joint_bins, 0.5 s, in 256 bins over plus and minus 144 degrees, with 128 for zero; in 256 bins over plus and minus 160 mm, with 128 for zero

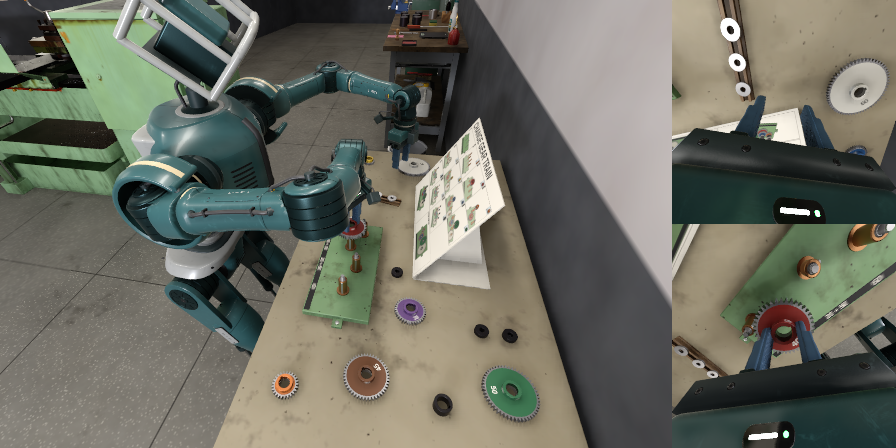R joints 104 9 -104 106 -79 75 123, 351 30 106, 0 0 -100, -50 -87 0, 33. L joints 92 66 -92 98 -89 89 5, 461 360 112, 1 0 -100, 46 89 0, 50. Torso joints 392. Base. Camera 464 -624 687, -17 73 -66, 98 20 -3

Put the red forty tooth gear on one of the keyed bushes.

126 128 126 128 125 126 129 0 128 128 128 128 128 128 128 117 128 128 128 128
